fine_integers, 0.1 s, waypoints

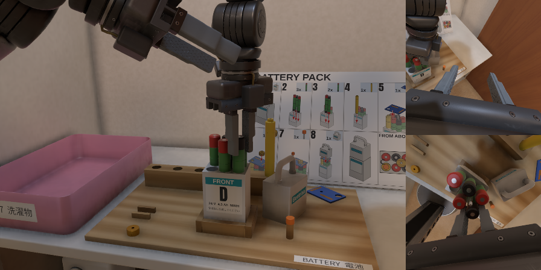R 422 -282 980, 0 0 -100, 59 -80 0, 21. L 252 -249 1149, 28 -82 -50, -87 -44 22, 60. Camera -197 -267 1178, 96 8 -27, 7 -100 -4
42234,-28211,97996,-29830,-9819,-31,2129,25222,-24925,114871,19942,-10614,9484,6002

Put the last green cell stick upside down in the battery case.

42215,-28222,96996,-29788,-9807,14,0,25087,-24847,114954,19853,-10728,9541,6002
